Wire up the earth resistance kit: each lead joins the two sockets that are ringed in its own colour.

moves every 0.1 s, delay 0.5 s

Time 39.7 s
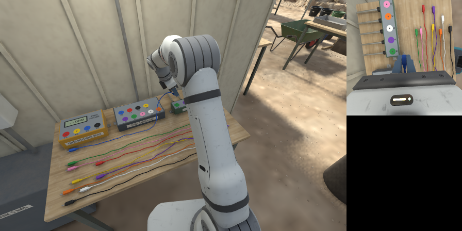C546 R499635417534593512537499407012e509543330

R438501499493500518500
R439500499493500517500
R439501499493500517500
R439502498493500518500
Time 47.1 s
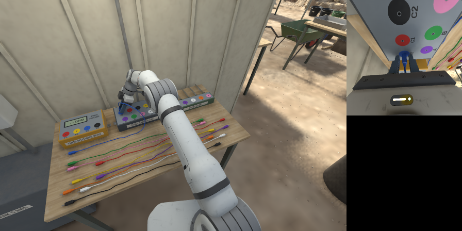C546 R422664415454586480540500408024e490581349

R506458489480520492500
R502463480480521492500
R495471469480521492500
R490482461480521492500
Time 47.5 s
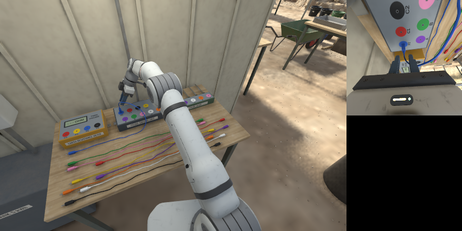C546 R427646417455586478531492405024e493576349

R486492458479521491500
R484499457479521491500
R484503458480521492500
R484504458480522492500
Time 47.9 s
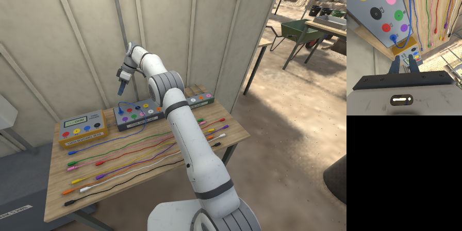C547 R428629411456584467501464407024e494571346

R483503458480522492500
R483504458480521492500
R483504459480521492500
R483504459480521491500
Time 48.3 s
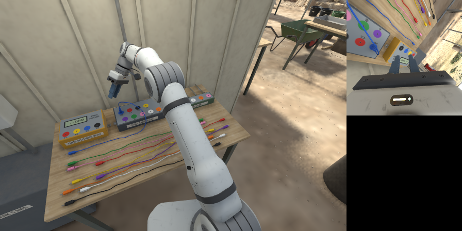C546 R422626394455578457468441426024e493560339

R482504459480521491500
R482504459480521492500
R483504460480521492500
R483506460480521492500
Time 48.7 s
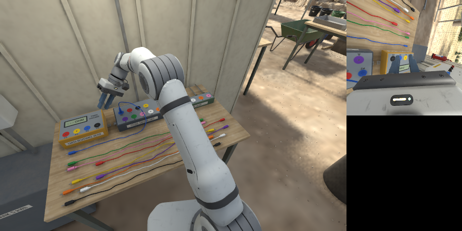C546 R415628377449571451442430459024e492552331

R483509461480521492500
R484514463480521492500
R485521467480521492500
R486528473480522492500
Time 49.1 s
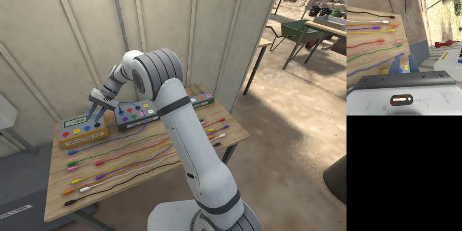C546 R408630359442563448427432500024e490547324

R488534480480521492500
R491539487480521491500
R494542493480521491500
R496544498481521492500
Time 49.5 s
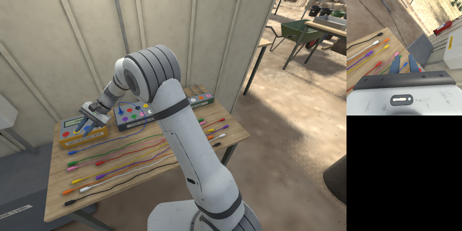C546 R401634344433556451426447541024e487544318

R497543500483519493500
R497543500486516494500
R497536500491511496500
R499524500496505498500
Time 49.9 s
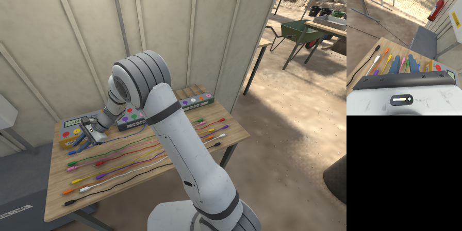C546 R396649336426551457438473574024e481549319

R500511500
R500503500
hold
hold
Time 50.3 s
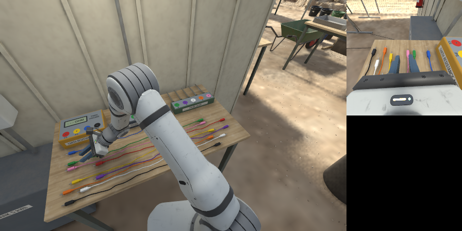C546 R395667336421550465458497591024e475559323

hold
R492502498500500500496
R483504496
R473508493
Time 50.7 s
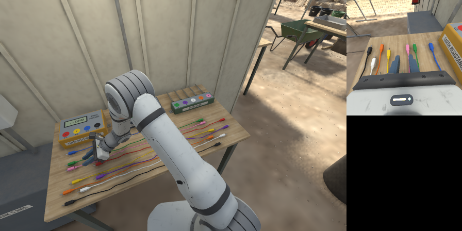C546 R394672336420550466460499592024e473561324

R467509492499500500500
R468511492
R474511494
R484513495
R491514497
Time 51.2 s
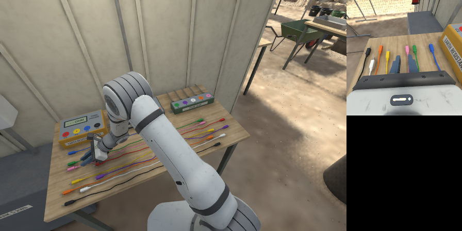C546 R390673335420550466460499592020e470564323

R496512498
R498507499
R499503500
hold
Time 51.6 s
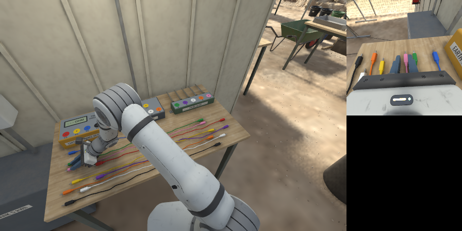C546 R378677332421550465460500592020e463571321

hold
R499502500500500500480
hold
hold
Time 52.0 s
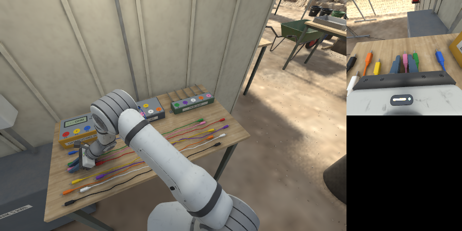C546 R376682331420550465460500592020e461574321

R499502501501500499500
hold
hold
hold
hold
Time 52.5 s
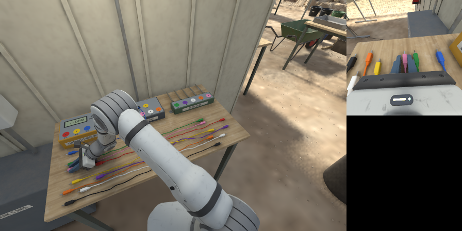C546 R376682331420549465460500592012e461574322

R500497500
R500489500
R500474500
R500461500501500498500
R500452500503500494500
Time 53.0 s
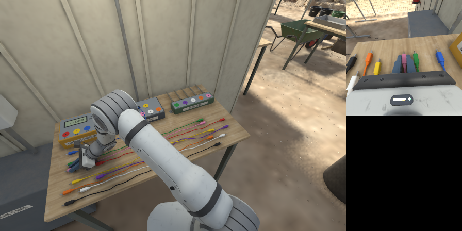C546 R376681331421549465459500591012e461574322

R500449500504500490500
R502447503505500487500
R506448507506500486500
R513452515507500486500
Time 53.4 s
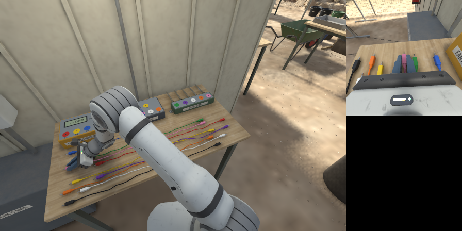C546 R376672331421551466460500592012e464566319

R521459522506500486500
R529469531506500485500
R535479537506500485500
R539487540507500485500
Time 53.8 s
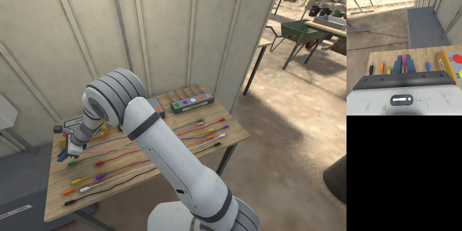C546 R377651332431566470460500592012e473550310

R540492542507500484500
R540494542507500484500
R540495542506500484500
R541495542506500484500
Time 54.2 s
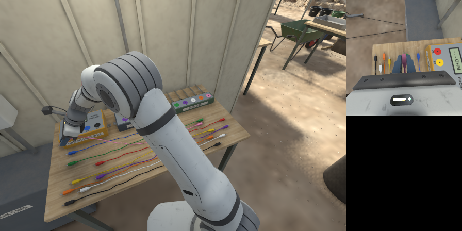C546 R388637344446581477460500592012e482541308

R541495542507499484500
R541495542507499484500
R541495542506500484500
R541495542506500484500
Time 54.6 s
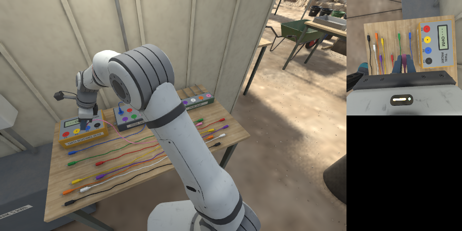C546 R405634362465593485460500592012e486541312

R541495542507500484500
R541495541507500484500
R541496542507500484500
R540500542506499484500
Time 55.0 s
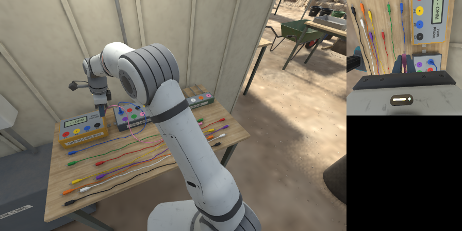C546 R422631379487599494460500592012e488543317

R539508540506499485500
R531524532506499485500
R522540522506500485500
R511550511506500486500
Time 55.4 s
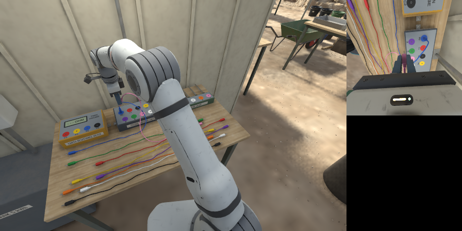C546 R439628397509600504460499592012e489547323

R504552503505500488500
R500545499503499492500
R500536499
R500524499501500499500
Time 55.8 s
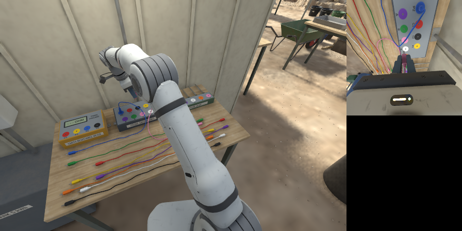C546 R452636411529595513460500592012e487556331

R500513499
R499505499
hold
hold
